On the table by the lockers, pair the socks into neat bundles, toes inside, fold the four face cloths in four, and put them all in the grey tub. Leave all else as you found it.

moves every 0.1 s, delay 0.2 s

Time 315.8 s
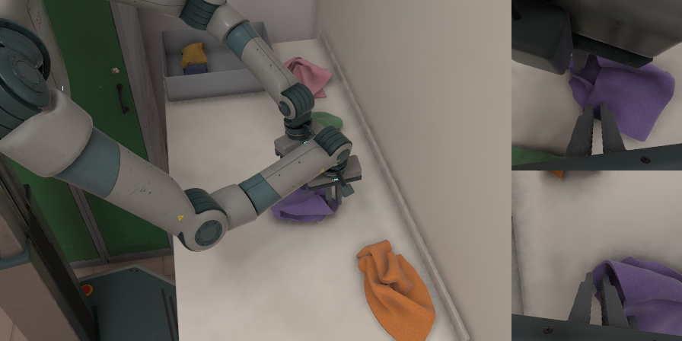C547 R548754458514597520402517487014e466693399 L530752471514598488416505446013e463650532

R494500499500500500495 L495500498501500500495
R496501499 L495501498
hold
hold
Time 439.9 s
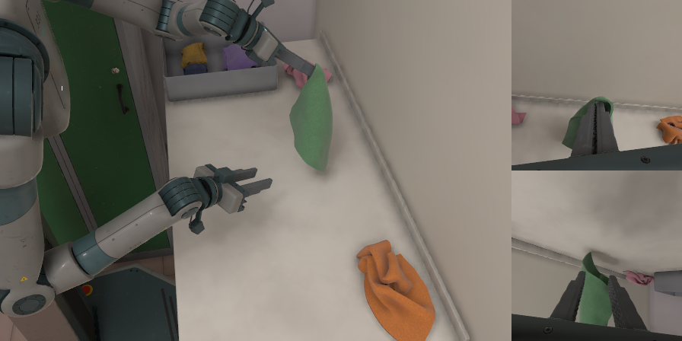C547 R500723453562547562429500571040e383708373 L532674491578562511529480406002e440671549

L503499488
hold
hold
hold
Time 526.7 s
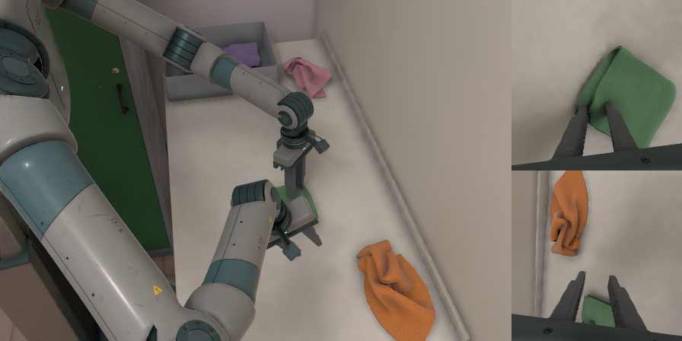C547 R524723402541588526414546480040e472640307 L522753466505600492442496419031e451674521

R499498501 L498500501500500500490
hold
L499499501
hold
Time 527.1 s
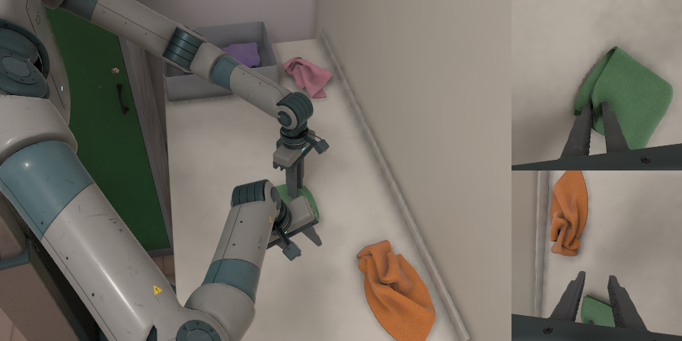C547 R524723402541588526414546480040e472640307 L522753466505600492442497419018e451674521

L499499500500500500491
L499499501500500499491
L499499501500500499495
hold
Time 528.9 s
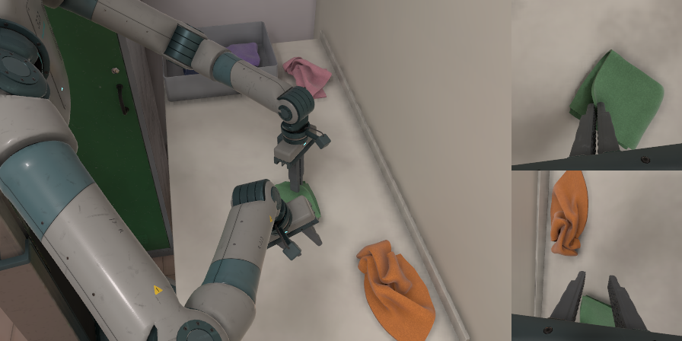C547 R524723402541588526414546480040e472640307 L523748465505600492442497419004e452673522

L499498500
hold
hold
L499497501500500500540
L500495502500500500540
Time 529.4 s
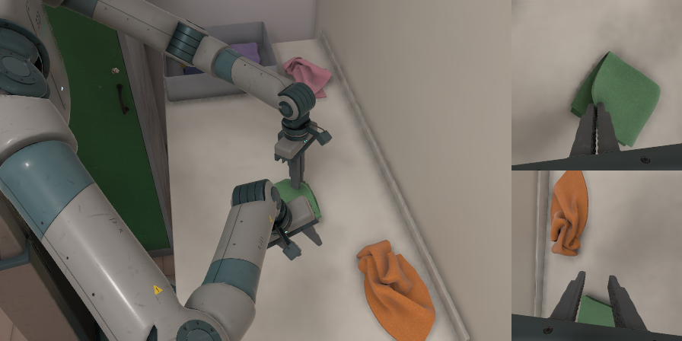C547 R524723402541588526414546480040e472640307 L523745465505600492442497419004e452671523

L500492503500500500540
L500489504500500500515
L500486503
L499485502
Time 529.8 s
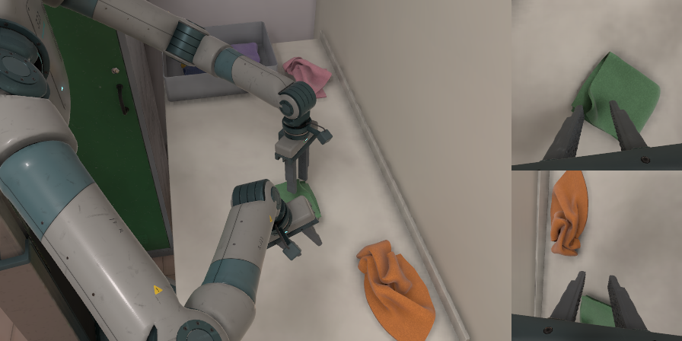C547 R524723402541588526414546480040e472640307 L524744466505600493442497419058e453671523

L499489501
hold
hold
hold
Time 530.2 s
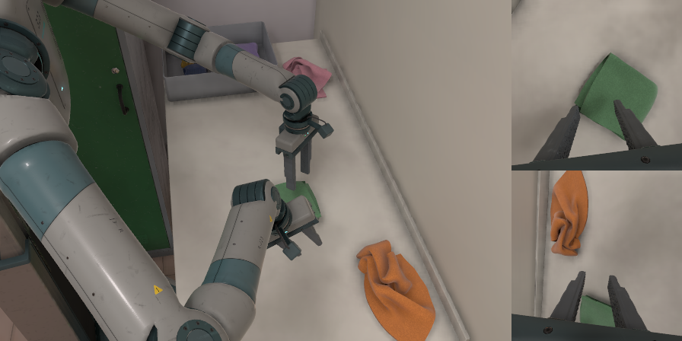C547 R524723402541588526414546480040e472640307 L524740466505600493442497419060e453670524

hold
hold
hold
L498498500
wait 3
L498499499500497499503
L497499497501493499509
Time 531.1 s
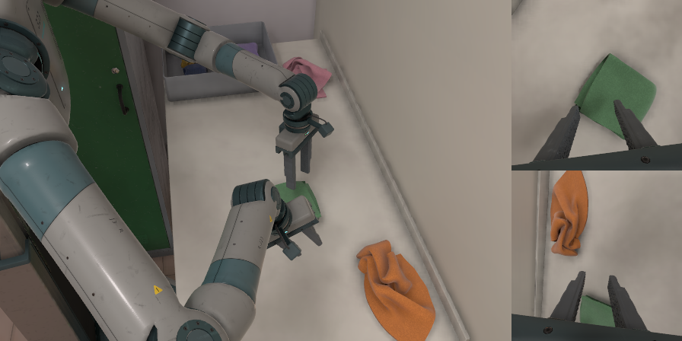C547 R524723402541588526414546480040e472640307 L524740466505600493442497419060e454669524

L496499494502488498500
L495499492503485498506
L494499491504483498500
L494499491504482497507
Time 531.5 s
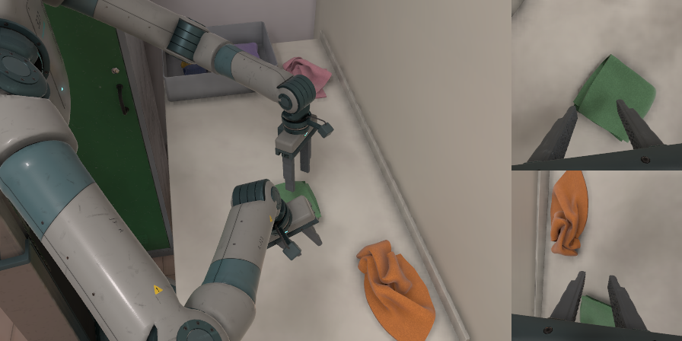C547 R524723402541588526414546480040e472640307 L523740465507600494449499414075e453671523

L494500491503481497500
L494501492502481497506
L494500491501481497500
L494500492501481497504
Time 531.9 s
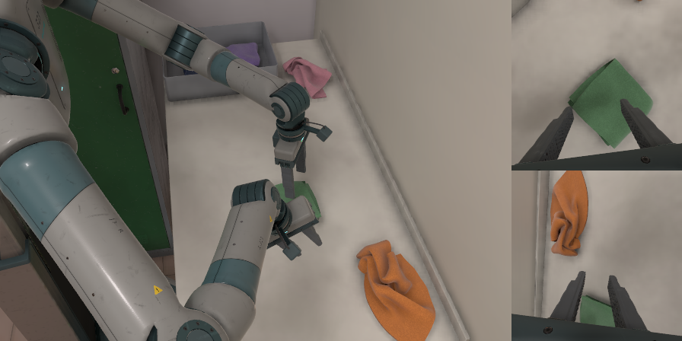C547 R524723402541588526414546480040e472640307 L522740462510600500466503406082e452673520

L493501492501481497500
L493502492500480497500
L492504492499479496500e493510490
L492506491498478495505
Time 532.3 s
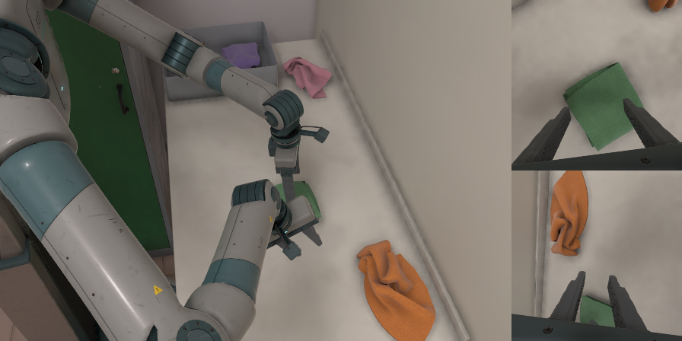C547 R524723402541588526414546480040e473640307 L520740459513599503487505401092e450676516

L492508492498479494500
L493512493498482494500
L495515496499487496500
L496518498499492497500
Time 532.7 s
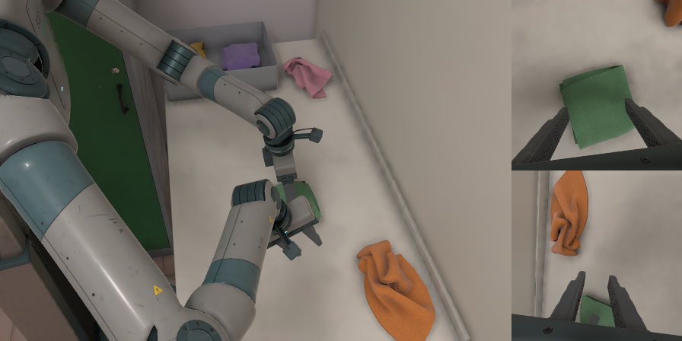C547 R524723402541588526414546480040e473640307 L518742456517598505512503401097e446680513

L499519500
L499519501
L500513501
hold
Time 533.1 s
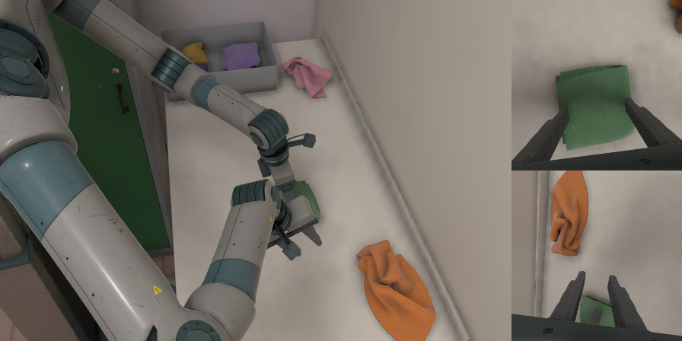C547 R524723402541588526414546480040e473640307 L517748455520598506524501403097e443684511

hold
L499500501
hold
hold
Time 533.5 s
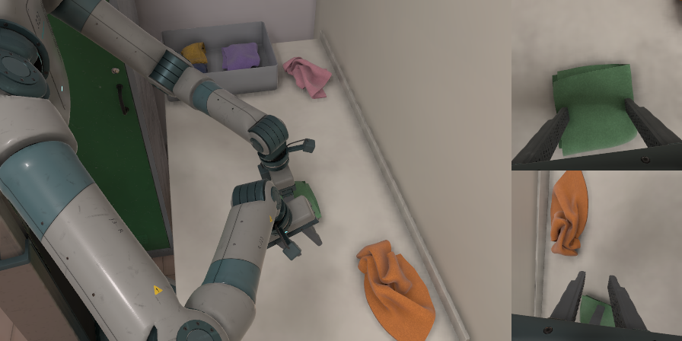C547 R524723402541588526414546480040e473640307 L517752455520598506524501403097e442685510

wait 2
L499500501
L499501501
hold
L499501501500500500492
hold
L499501500
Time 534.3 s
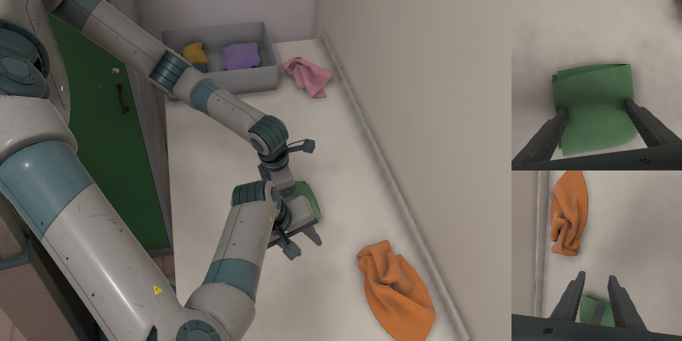C547 R524723402541588526414546480040e473640307 L517752455520598506524501403097e442685510

L499501500500500500497
hold
L499501500
L499501500500500500493
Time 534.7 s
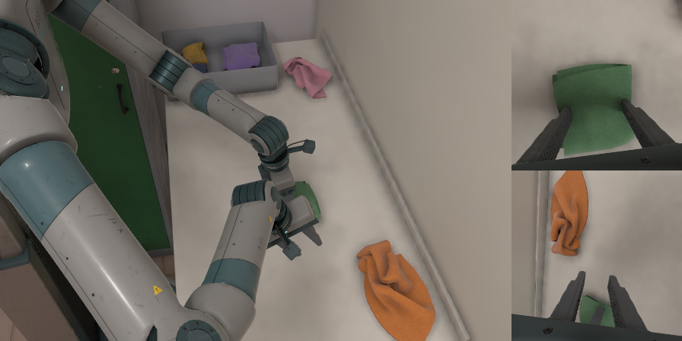C547 R524723402541588526414546480040e473640307 L517753455520598506524502403086e442685510

hold
L499501501
hold
L499502501
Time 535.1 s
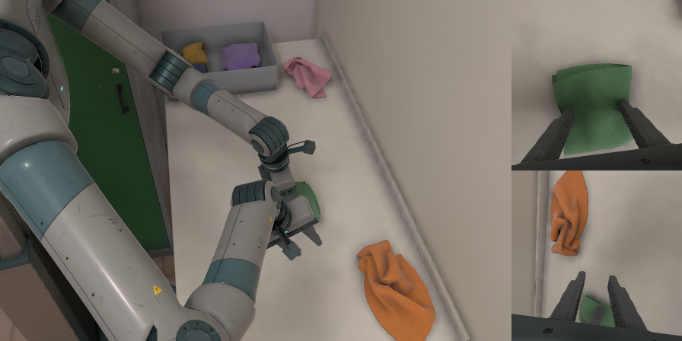C547 R524723402541588526414546480040e473640307 L517753455520598507524502403079e442685510

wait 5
L500502500
hold
hold
L499501501
hold
L499502501
hold
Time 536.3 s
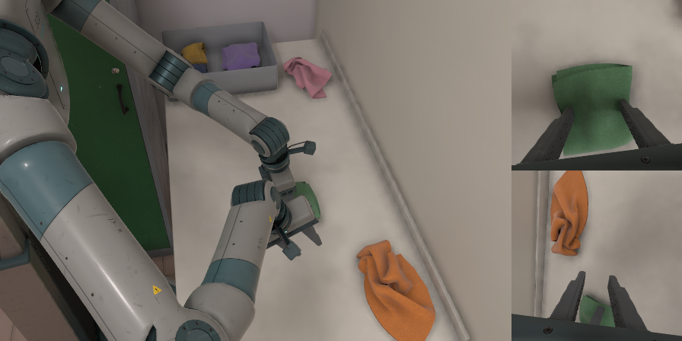C547 R524723402541588526414546480040e473640307 L517753455519598507524502403079e442685509

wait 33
L499501501499500500490
hold
L499502501
hold
L499502501500500499490
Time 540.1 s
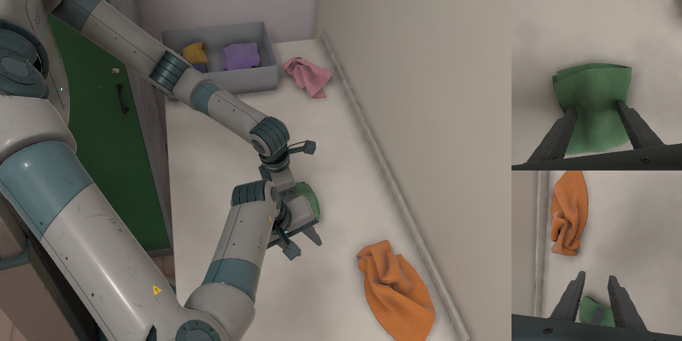C547 R524723402541588526414546480040e473640307 L517753455519598506524501403069e442685509

hold
L499502501500500500490
hold
L499502500500500500490
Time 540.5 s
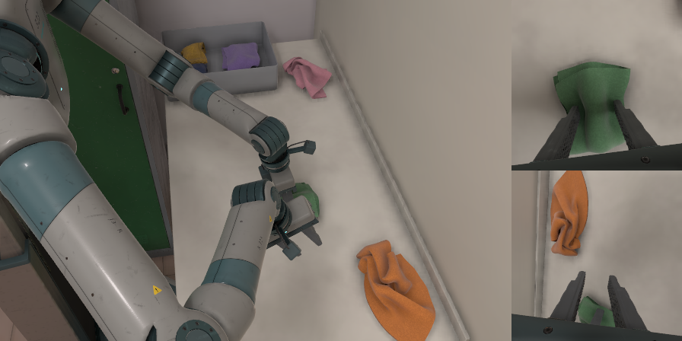C547 R524723402541588526414546480040e473640307 L517753455520598506524501403050e442685510

hold
L498502500500500500490
hold
L498502501499500500490
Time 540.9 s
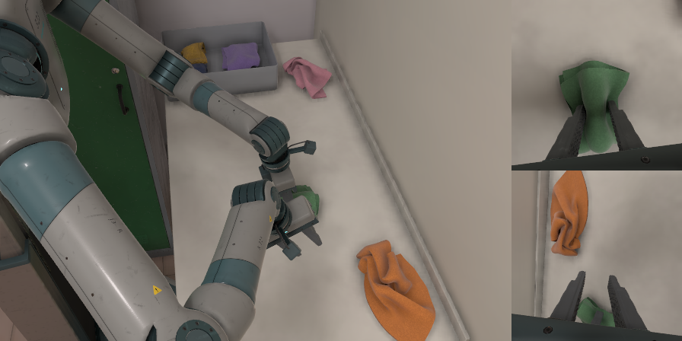C547 R524723402541588526414546480040e473640307 L518753455520598507524502403041e442685509

L498502501499500500490
hold
hold
L498503500500500500495
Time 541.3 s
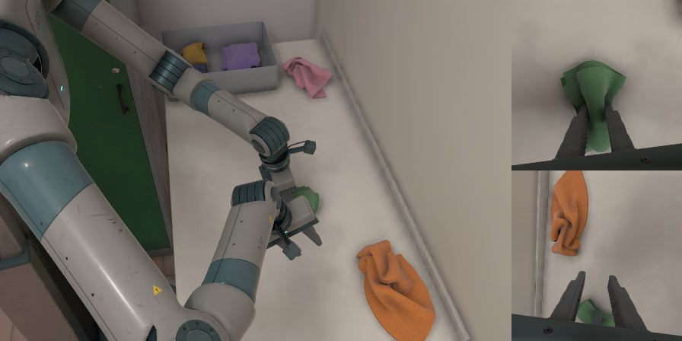C547 R524723402541588526414546480040e473640307 L518753455520598506524501403026e442685510

hold
hold
hold
L498493502
L498482505499500500500
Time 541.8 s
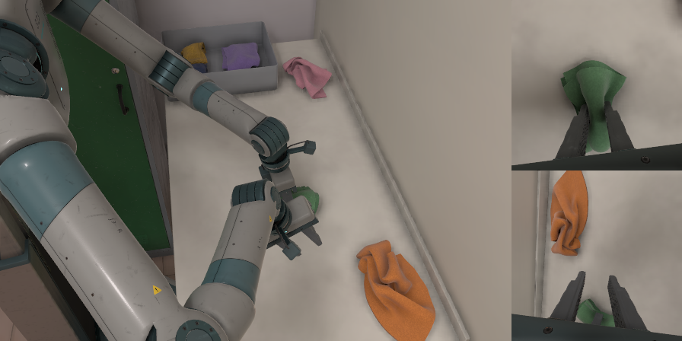C547 R524723402541588526414546480040e473640307 L518753455520598507524502403026e442685509

L498467509
L499454513499499499500
L500447518499497498500
L500446522500495496500
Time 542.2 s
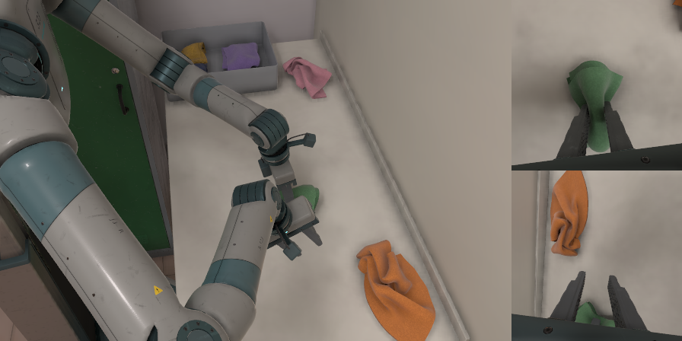C547 R524723402541588526414546480040e473640307 L518744458520598506524501403024e443684513

L500450524500493495500e504491522
L501456524500492493500e503492520
L501465521500492494500
L500475517500493495500
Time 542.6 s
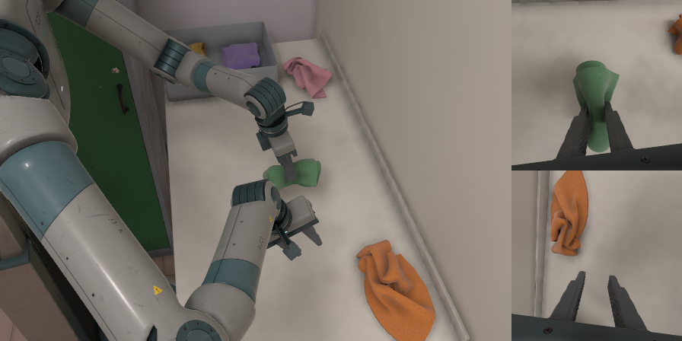C547 R524723402541588526414546480040e473640307 L518730464524597506530499405024e444682519

L500485510
L499492506501497498500
hold
L499498501
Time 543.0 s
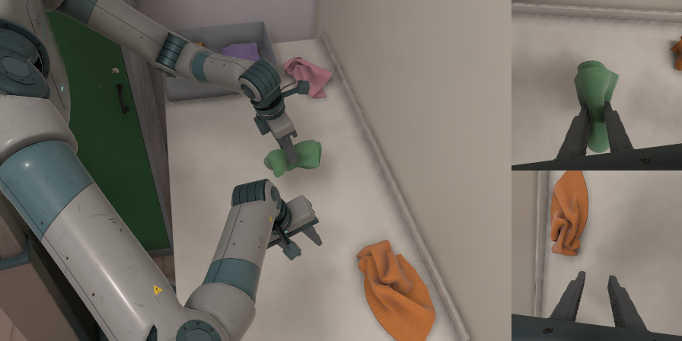C547 R524723402541588526414546480040e473640307 L519722469529595508536497407024e444681523

hold
hold
hold
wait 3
L500497501
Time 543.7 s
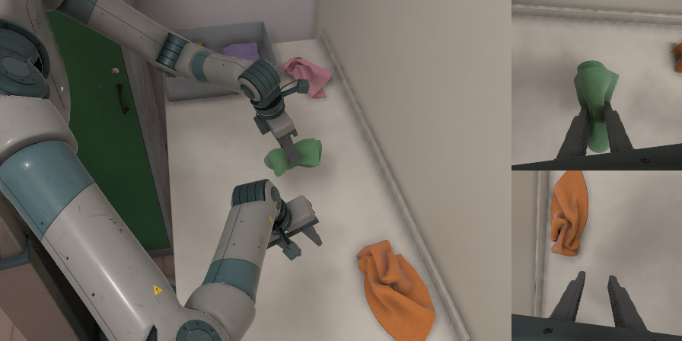C547 R524723402541588526414546480040e473640307 L519721469529595509537497407024e444680523

L503494503e501500497
L506489506499499499500e501501494
L509484510499498499500e501502491
L512479514499496499500e501502488
L514475520499495499500e502503486
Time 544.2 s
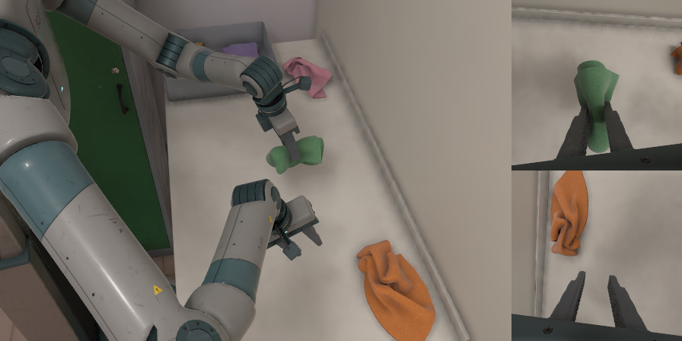C547 R524723402541588526414546480040e472640307 L521719470530595509538497407024e444681522

L515473528499494498500e501504485
L515472536499493498500e499505485
L512473545500491498500e497506486
L507476554500489498500e495508487
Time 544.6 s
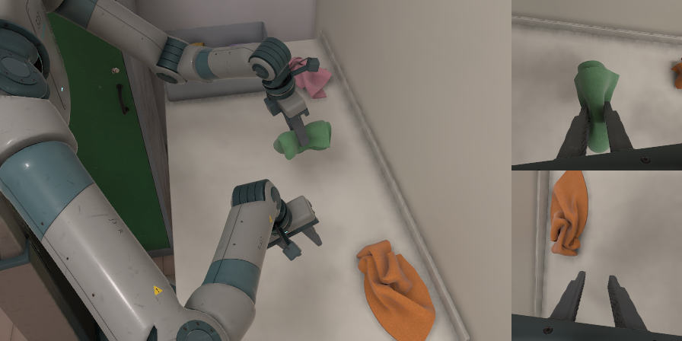C547 R524723402541588526414546480040e472640307 L527710478530595509543495410024e444682518

L502481563500487498500e491510488
L495486569500486498500e488512490
L487493574500484498500e484515490
L480499576500484497500e481517491
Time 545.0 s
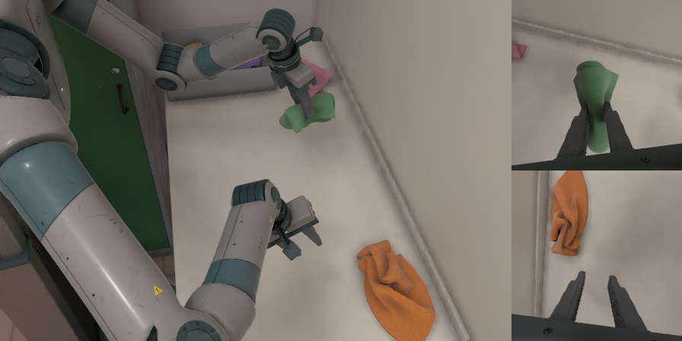C547 R524723402541588526414546480040e472640307 L529704494531594511553493415024e442684515

L473504575500483497500e478518491
L467509572501484498500e476518491
L463512567501485498500e476518490
L461514560501486499500e476517489
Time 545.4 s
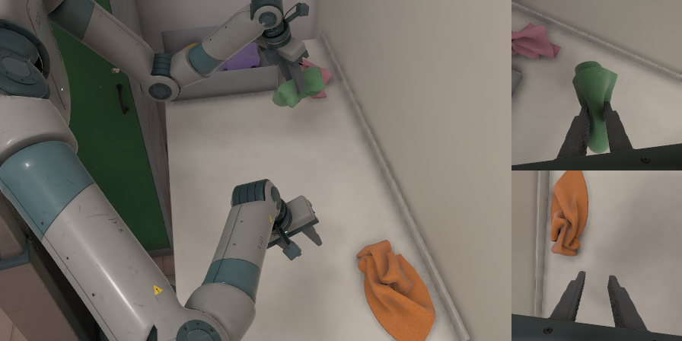C547 R524723402541588526414546480040e472640307 L524704518531594515566490426023e435690512

L462515551501487499500e478515489
L465514542501489499500e480512490
L470512533501491499500e484510491
L477508524501493499500e488507493
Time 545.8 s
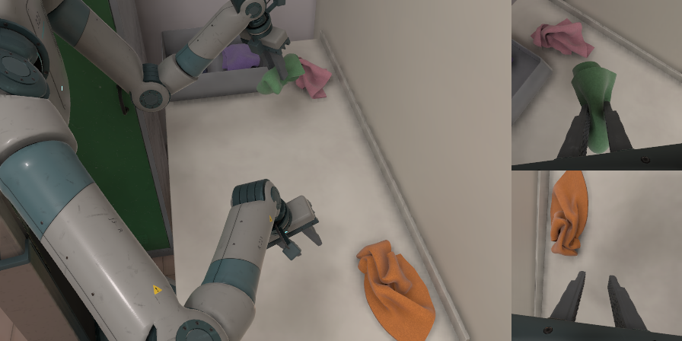C547 R524723402541588526414546480040e472640307 L513709538530593519576489437023e427696509

L485505515e494504496
L491502508e497502498
hold
hold
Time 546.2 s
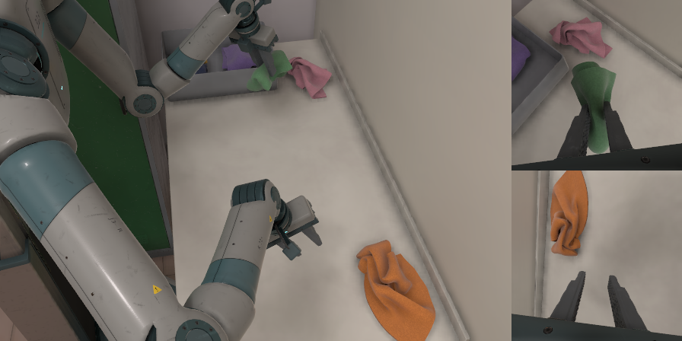C547 R524723402541588526414546480040e472640307 L506711545529593522580488442023e422699507

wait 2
L499499501500499500500
L499499505500498501500
L499497513500496501500e509495502
L499494526500492501500e515491504
L498491540499488502500e522487506
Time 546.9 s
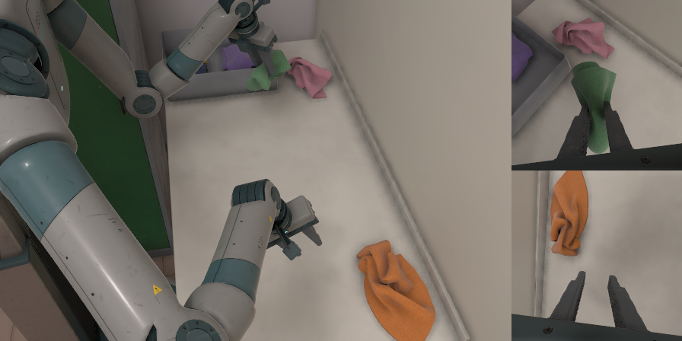C547 R524723402541588526414546480040e473640307 L506712546529593523581489443023e422699507

L496489552499483503500e529481509
L492488562499480504500e535477511
L488488567498477504500e537473512
L483490569498475504500e538470513
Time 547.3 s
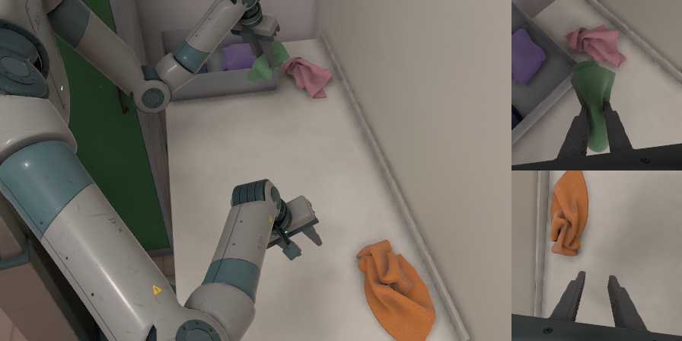C547 R524723402541588526414546480040e472640307 L506710557524594525587490452023e428695508

L478493567497474504500e538468512
L474497562497475505500e536467510
L472501553497477505500e534467508
L473504543497479505500e531469505
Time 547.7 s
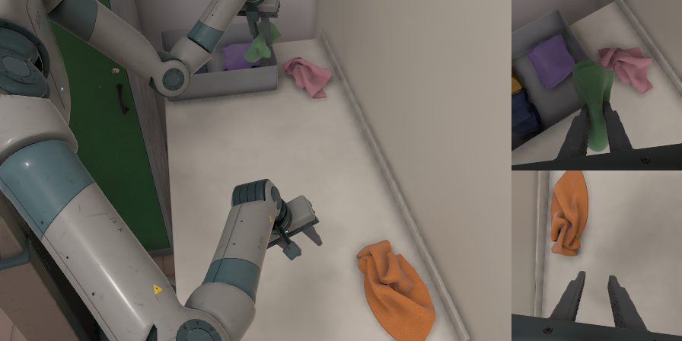C547 R524723402541588526414546480040e472640307 L502706580512596527597494478023e440686512

L475507532497481504500e527471502
L479509523497484504500e524474500
L483510515497488503500e520477498
L487509508498491503500e517481497
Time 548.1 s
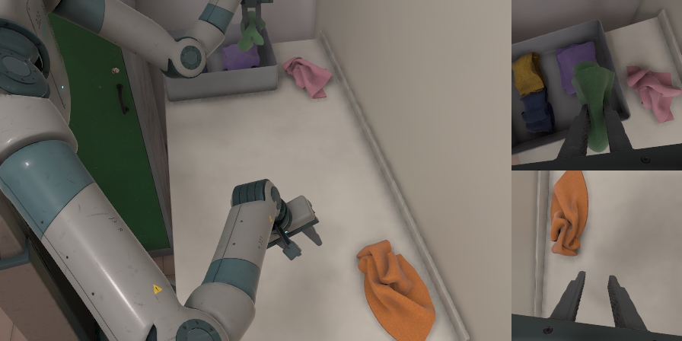C547 R524723402541588526414546480040e472640307 L494708595501597524600498502023e451676514

L491507504498494502500e513485497
L494505502499496501500e509490497
hold
hold
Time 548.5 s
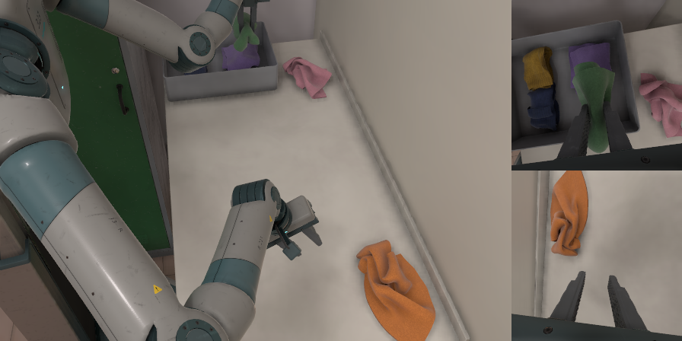C547 R524723402541588526414546480040e472640307 L490711599496598520599502514023e456669513

L498499501500499501500
hold
hold
hold
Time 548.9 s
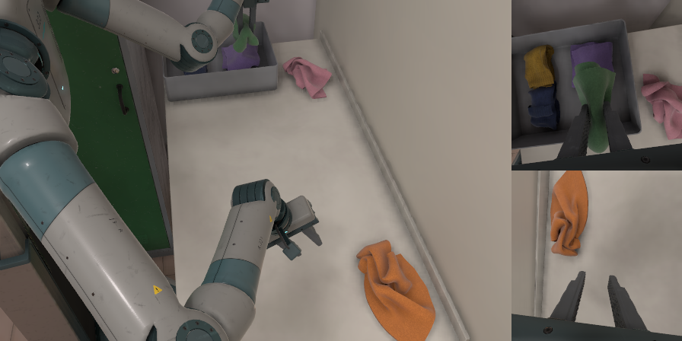C547 R524723402541588526414546480040e472640307 L490712600495598520599502515023e457668512

L499506501
L500514501500500500497
L501525502
L502532503
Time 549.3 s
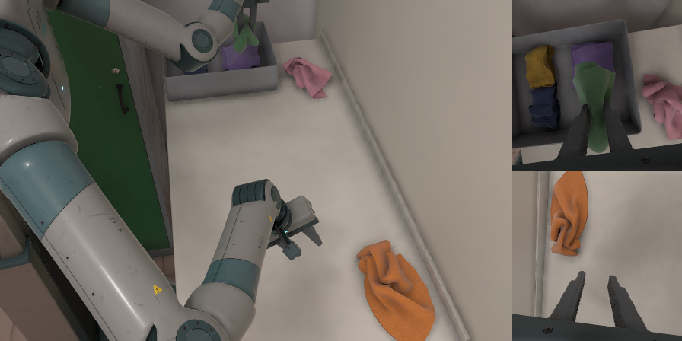C547 R524723402541588526414546480040e472640307 L490712600494598520599503516023e458668513

L501537503
L501539502500499499497
L500540501
L500540501
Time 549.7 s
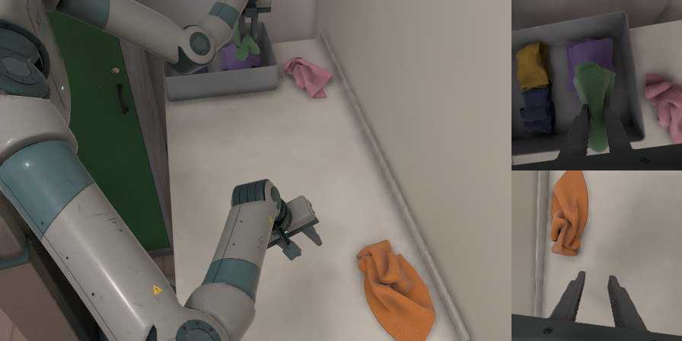C547 R524723402541588526414546480040e472640307 L491722600494598520599503515023e455671513

L499540500
L499540500
L499537500
L499533500
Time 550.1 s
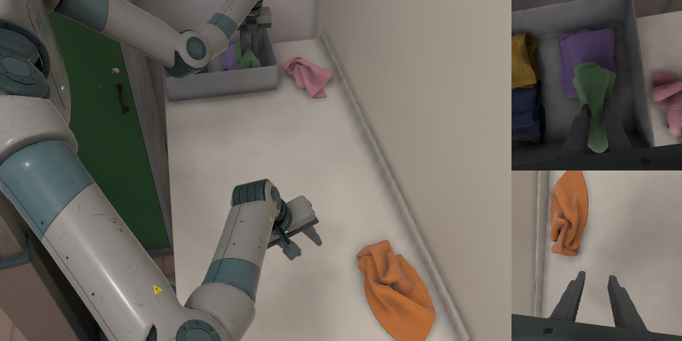C547 R524723402541588526414546480040e472640307 L491735600494598520599503516022e452675514

L499526500
L500519500
L499511500
L499506500500500500500
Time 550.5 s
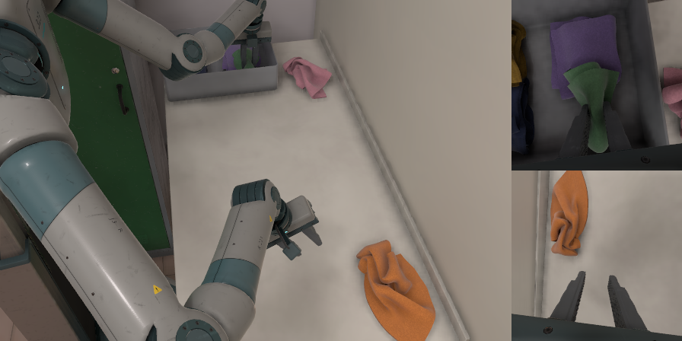C547 R524723402541588526414546480040e472640307 L491747600494598520599503516022e449677516

L498503500
hold
hold
hold
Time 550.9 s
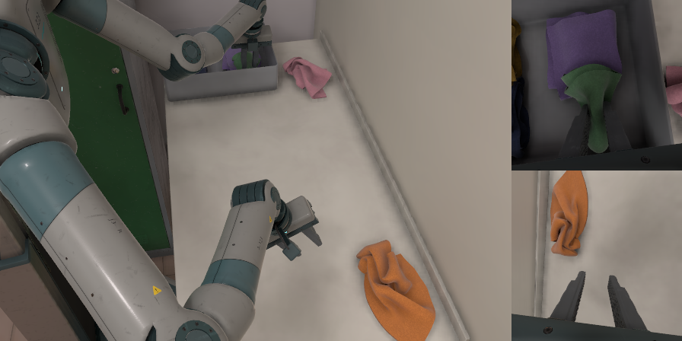C547 R524723402541588526414546480040e472640307 L491749600494598520599503516022e449678516

hold
hold
L498501500500500500513
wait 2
L499500501500500500497
hold
